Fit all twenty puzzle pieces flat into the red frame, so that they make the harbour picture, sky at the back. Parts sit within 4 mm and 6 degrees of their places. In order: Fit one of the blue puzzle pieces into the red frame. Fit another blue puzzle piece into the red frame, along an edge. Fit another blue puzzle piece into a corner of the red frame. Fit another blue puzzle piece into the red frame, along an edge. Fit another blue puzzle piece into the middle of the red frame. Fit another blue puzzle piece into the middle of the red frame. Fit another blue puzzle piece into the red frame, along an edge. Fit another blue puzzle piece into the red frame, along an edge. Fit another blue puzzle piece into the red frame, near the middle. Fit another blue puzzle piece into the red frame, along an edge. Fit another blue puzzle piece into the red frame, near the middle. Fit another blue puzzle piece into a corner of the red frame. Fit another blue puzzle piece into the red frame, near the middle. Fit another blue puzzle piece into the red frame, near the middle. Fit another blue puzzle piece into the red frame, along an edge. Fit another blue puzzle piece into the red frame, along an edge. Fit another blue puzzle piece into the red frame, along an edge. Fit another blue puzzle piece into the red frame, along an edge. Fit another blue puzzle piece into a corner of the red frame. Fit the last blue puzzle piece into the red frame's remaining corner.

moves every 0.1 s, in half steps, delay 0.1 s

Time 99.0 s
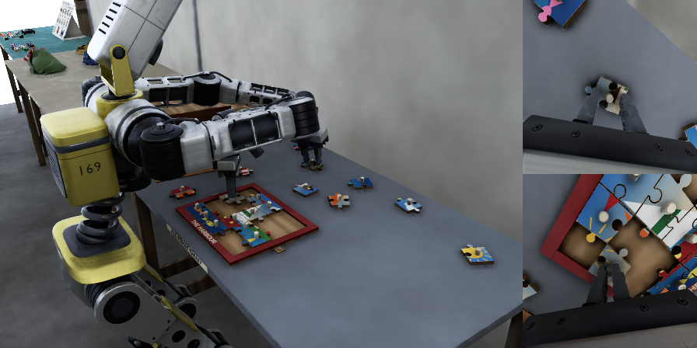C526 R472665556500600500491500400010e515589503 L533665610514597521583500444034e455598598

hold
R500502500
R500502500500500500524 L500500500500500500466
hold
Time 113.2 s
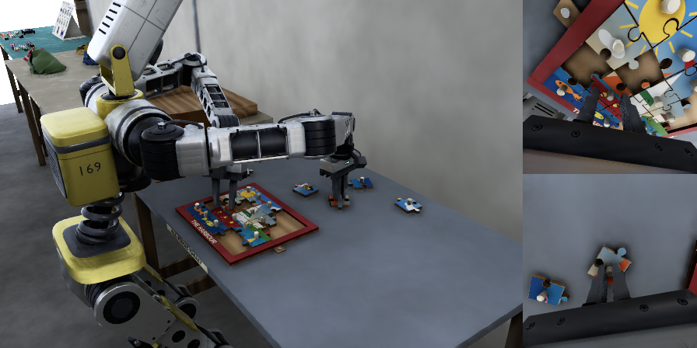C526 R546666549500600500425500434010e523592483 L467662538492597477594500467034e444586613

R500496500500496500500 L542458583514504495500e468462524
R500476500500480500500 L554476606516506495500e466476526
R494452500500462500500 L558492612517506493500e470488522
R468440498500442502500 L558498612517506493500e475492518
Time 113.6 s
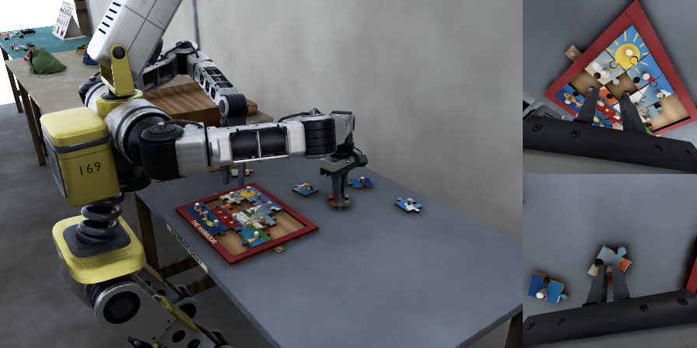C526 R546664549501600500429500429010e523591483 L476652554495599487593500464034e438578617

R438444496500424502500 L556500614517506493500e481494513
R414462494498418500500 L558502614517506493500
R400484491498418500500 L558500614517506493500
R394496490500418500500e501488488 L552500616517506493500
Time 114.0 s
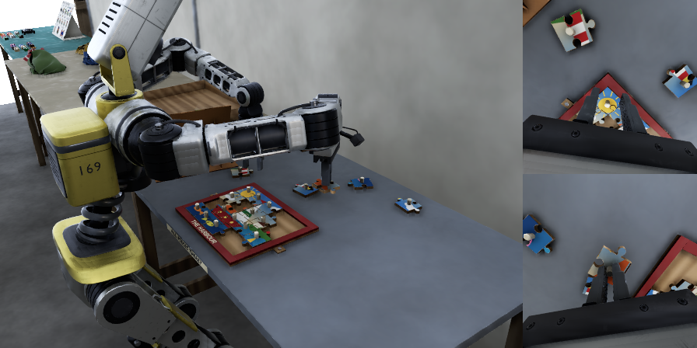C526 R534653549500600500474500404010e523585478 L489652578500600499591500459034e434577621

R394498490500418500500e500490494 L546500618517506491500
R392500490498418502500e497490508 L535500621519506491500
R392504492498418502500 L527502624517506491500
R394504492500418502500 L519502626517506491500e477504514
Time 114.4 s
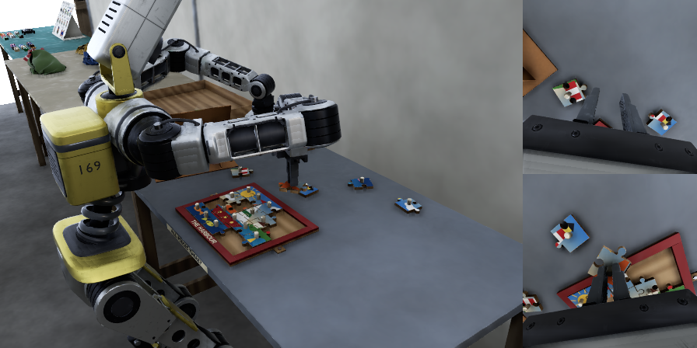C526 R511652547501600500535500406010e523582477 L499652604505599511589500455034e431578623

R396502492500418500500 L513500627517506491500e477502514
R400508491500422500500 L509498625517506491500e481506513
R412516492500430502500 L507502625517506491500e479514513
R438520496500448502500 L509500627517506489500e487518511
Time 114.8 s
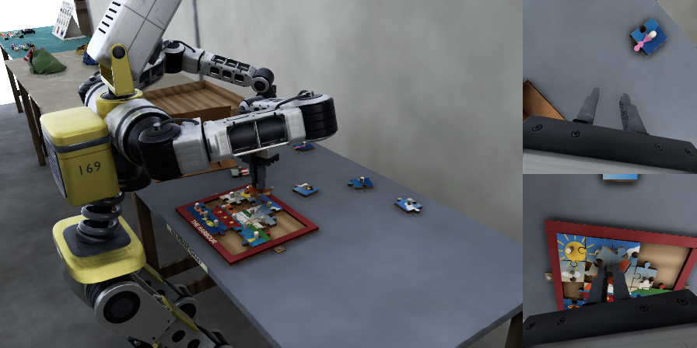C526 R489653545501600500583499444010e522582483 L502652631512597522587500451034e426580626

R462522497500466500500 L511500627515506489500e494516506
R482530499500484500500 L511500625515506491500
R494536500 L509504623515506491500
R500524500 L510510615515504489500
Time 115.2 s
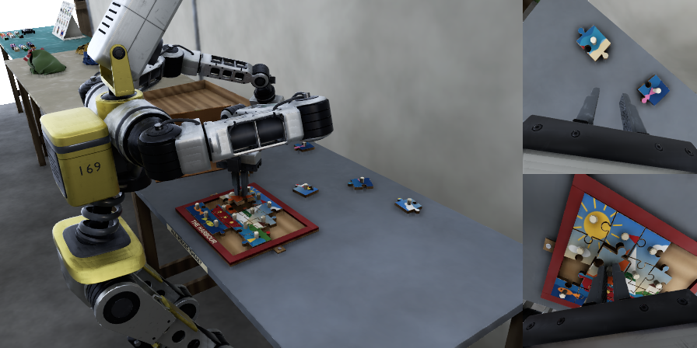C526 R479659545500600500595500470010e521586489 L504652663521592533585500447034e426586627

R502510500500500500500 L511520601515504491500
L509526573511504493500
L505528542506502494500
L503518518504502496500
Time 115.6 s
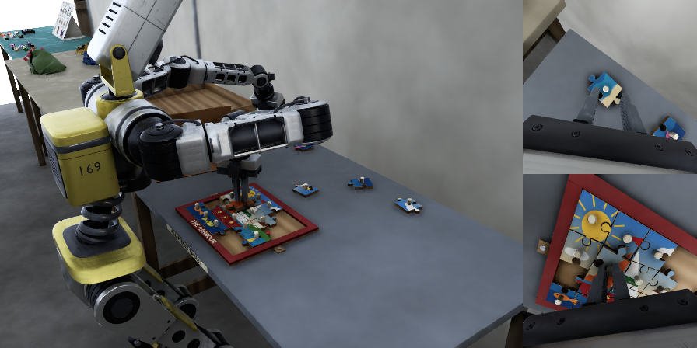C526 R479662545500600500595500470010e521587489 L506656681526588540583500444034e430593625

hold
hold
hold
hold
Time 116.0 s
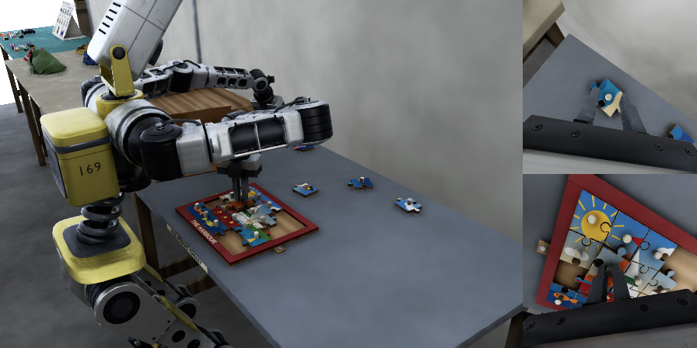C526 R479662545500600500595500470010e521587489 L506658683528587541583500444034e431595624

hold
L502500498
hold
L502500498
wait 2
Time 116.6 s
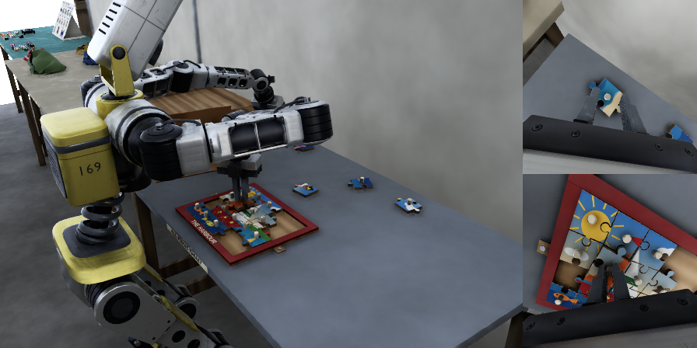C526 R479662545500600500595500470010e521587489 L506658683528587541583500444034e431595624

hold
R500502500 L500516502
R500504500 L500530504
R500506500 L500532502
R498504502 L500524500
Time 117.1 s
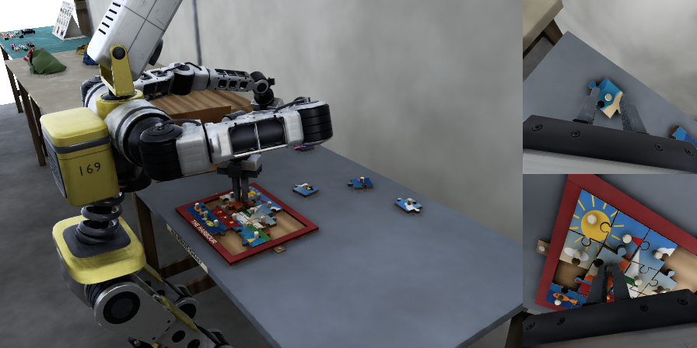C526 R479662545500600500595500470010e521587489 L506661684528587541583500444034e432597623

R498500500 L498514500
R498500498 L500506500
L500502500
R502502498
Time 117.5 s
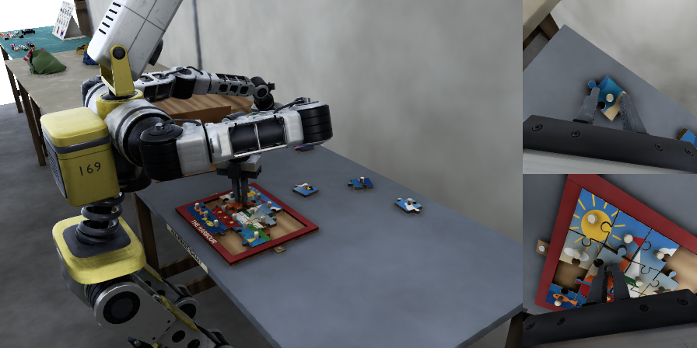C526 R479662545500600500595500470010e521587489 L506665684528587541583500444034e433600622

R502504500
R502506502
R500510502
R500510500
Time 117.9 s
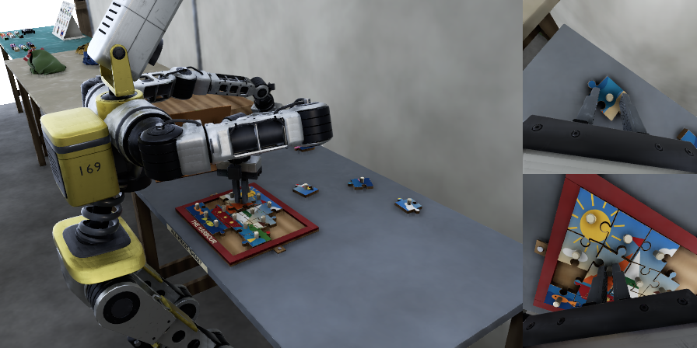C526 R479663545500600500595500470010e521588489 L506665683528587541583500444034e433600622

hold
hold
hold
R500500500500500500524 L500500500500500500466
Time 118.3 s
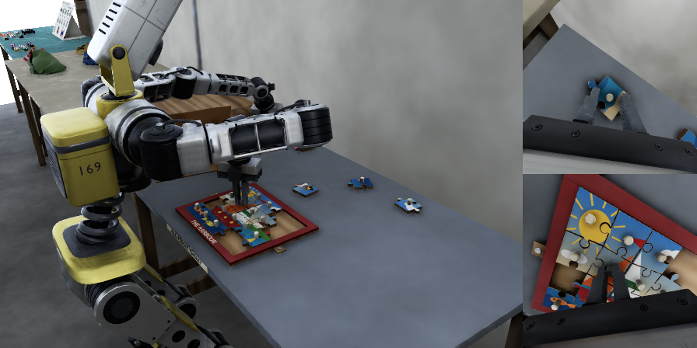C526 R479665545500600500595500470010e521588490 L506665684528587541583500444034e433600622

hold
hold
hold
R500488500498512502500 L500484500500494500500
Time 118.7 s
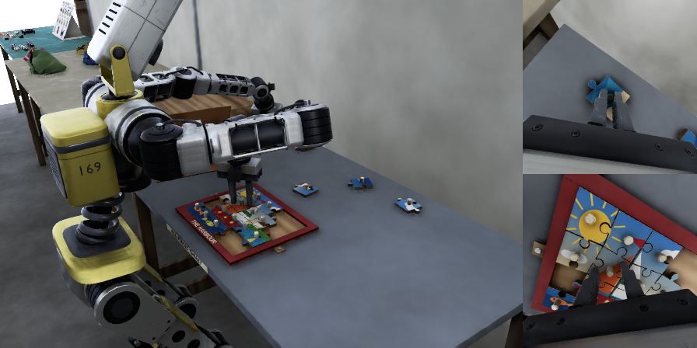C526 R479665545500600500595500470034e521588490 L506665684528587541583500444010e433600622

R500464500496534504500 L500458500500486500500
R514448505492554503500 L499442480500480500500e491450511
R539452513490566505500 L496450448500474500500
R561460522489574507500 L494462423500470500500
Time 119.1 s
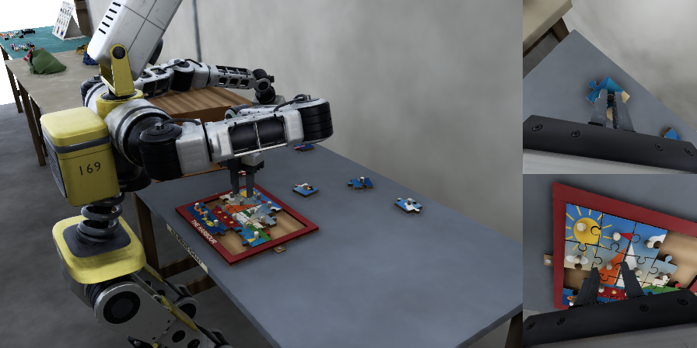C526 R481656545497600496582500443034e521585489 L506656680523587544589500454010e432594623

R578476528491584511500 L491478401500466502500
R594488533493590514500 L492490385500462502500e507458490
R600498535495594516500 L493498377500460500500e521468483
R602500537497594516500 L491500377498460500500e530476478
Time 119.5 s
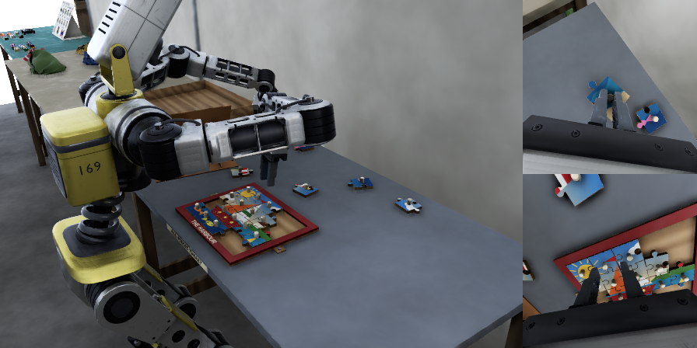C526 R500652552485599496531501405034e522585485 L504652658511586549598500478010e429583624

R602500537499594514500 L491502377498462502500
R600500537503594514500 L493502375498462502500
R601500539505594514500 L493502373498462502500
R601500539507594513500 L491502375500462502500
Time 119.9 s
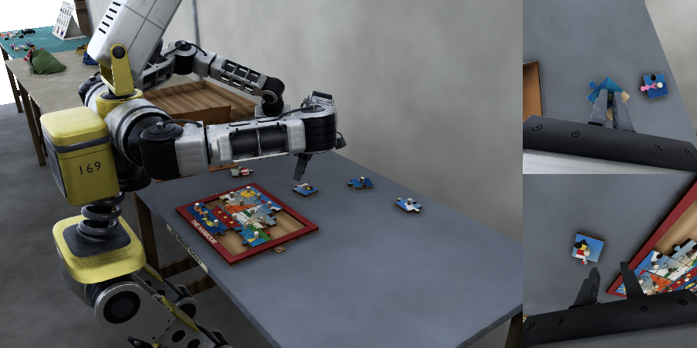C526 R522652559474596511461500408034e523589483 L502652632497587550600499507010e436579619

R601500539511594511500e500506500 L487502375500460500500e545496455
R601500539514594507500 L481502374498460500500
R604502538514594505500 L471500380498462500500
R601506539516592505500 L458502385498462502500
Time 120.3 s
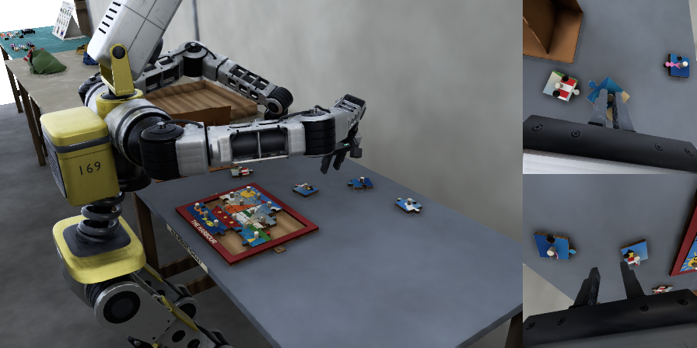C526 R544652567483592534410500456034e522591484 L498652605483587547594499535010e446579610

R594514537516588501500 L446500390500462502500e520498473
R582520532512580497500 L435500395500462500500
R559524522510560497500 L429500399498462500500
R535524515508540497500 L425502400498460502500
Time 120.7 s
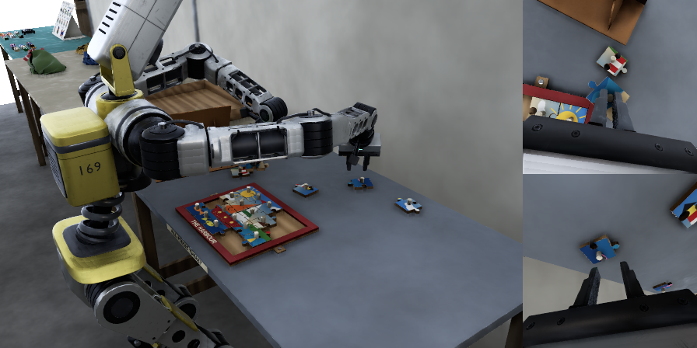C526 R564655574508588547402499518034e521593488 L485652582471587541580499560010e450579604

R516516507504520498500 L425502400498460502500e511504485
L425502402498462500500
R498500502500500498500 L428506409498464500500
L436512417498466502500
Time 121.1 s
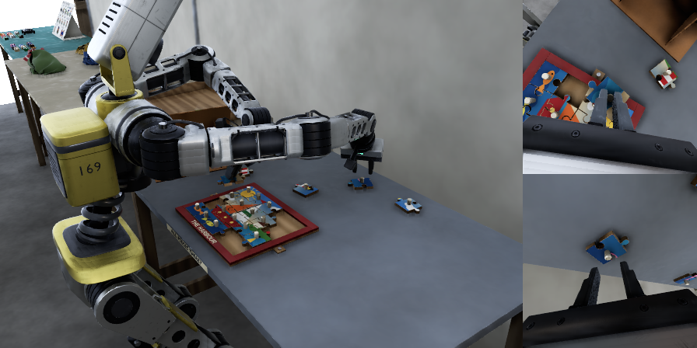C526 R567658575515587547405499531034e521595489 L469652561461587530560499580010e452580601

L454518437498474502500
L473522460500482500500
L487532481
L496536494498498500500e504514494
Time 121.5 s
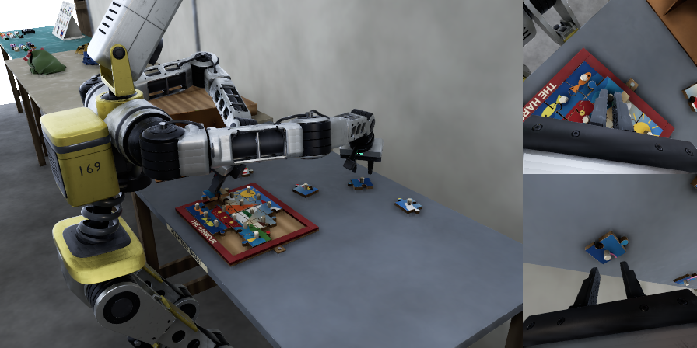C526 R567658575515587547405500531034e521594489 L460656550456587524546499589010e455584598

L500526498
L500508500
hold
hold
R502518500 L502502502
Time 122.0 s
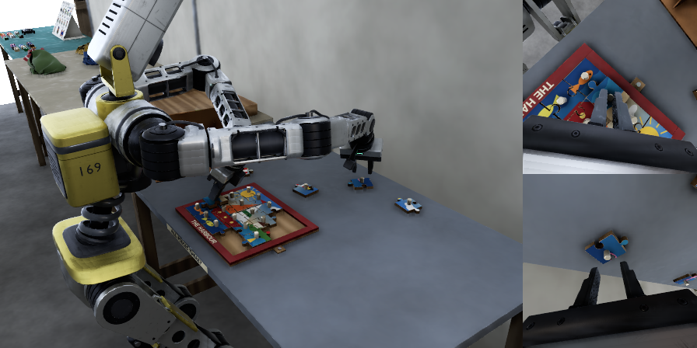C526 R567658575515587548405500531034e521595489 L459661550456587523545500589010e455586598

R502532498 L502506502
R500534500 L500506502
R500526500
R500516500 L498502500
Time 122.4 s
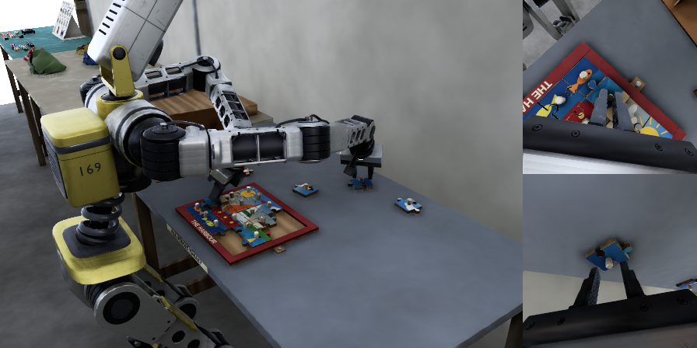C526 R567663575515587547405500530034e521598490 L460661550456587523546500589010e455587598

hold
R500502500 L500502498
hold
L500506498
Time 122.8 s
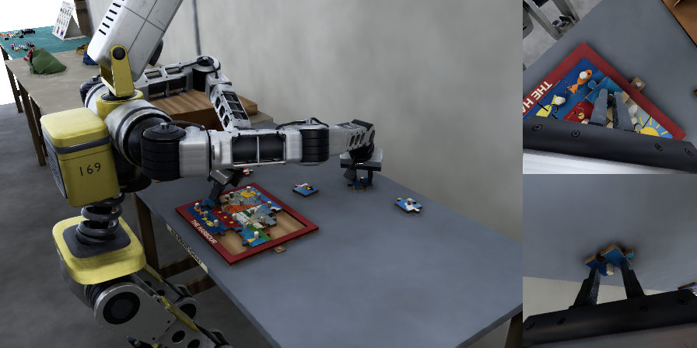C526 R567665575515587547405500531034e520599490 L460661550456587523546500589010e455587598

L500508500
L500512502
L502514502
L502512502
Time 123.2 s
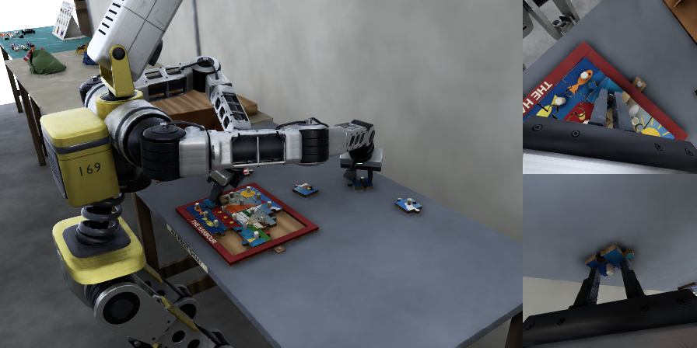C526 R567665575515587548405500531034e520599490 L459662550456587523546500589010e456587597

hold
hold
hold
L502506502
L502502502
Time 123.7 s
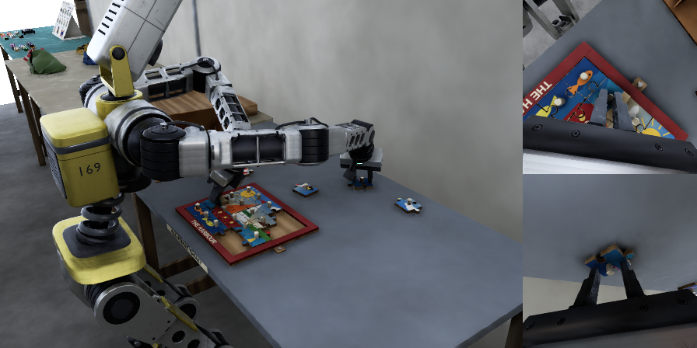C526 R567665575515587548405500531034e520599490 L459662549456586524545499589010e456587597

L502498502498504502500
L502498502502508504500
R500500500 L500496500502508504500
L498496498502508502500
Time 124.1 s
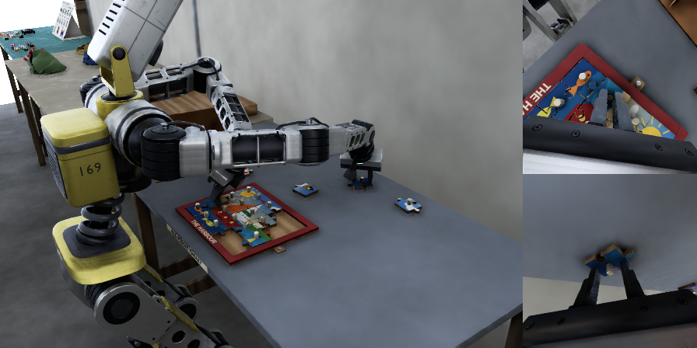C526 R567665575515587547405500531034e520599490 L460662550455586525549500587010e456588596

L498494500
L500492500
hold
hold
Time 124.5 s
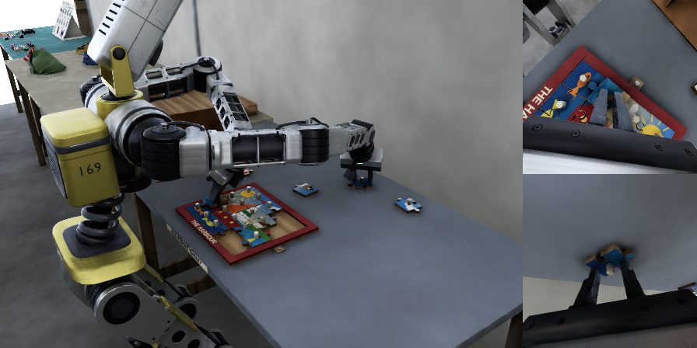C526 R567665575515587547405500531034e520599490 L459661550455585527551500586010e456587595

hold
L498504502500498500500
L496506502500496500500
L498506500498496500500
L500504498
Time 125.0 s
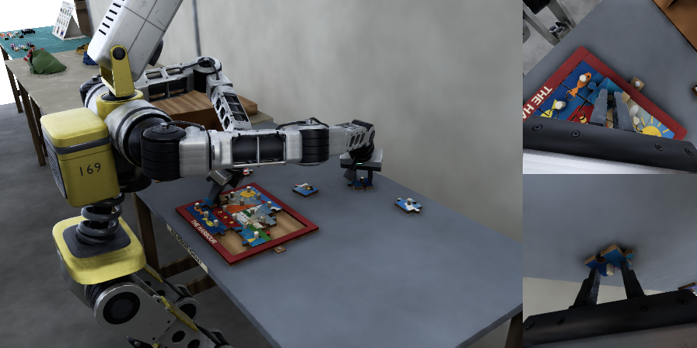C526 R567665575515587547405500531034e520599490 L459661550455585526550500587010e456587596

L502502498500500500500
L504502500
hold
L500500504
